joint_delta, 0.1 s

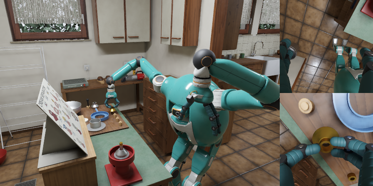R joints 87 129 -94 108 109 -60 34, 292 -594 70, 1 0 -100, 75 -66 0, 17, tips 0 -19 129, 12 14 131, -12 15 131. L joints 132 91 -72 97 -64 115 -43, 441 337 356, 0 -1 -100, 9 -100 1, 126, tips 0 75 145, 12 -74 147, -12 -74 147. Torso joints 400. Base. Camera 983 697 685, -58 -75 -32, -79 61 -1

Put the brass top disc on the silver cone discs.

R507508553527501452530485t500504498i500498499m500496499 L500500500499500500500500
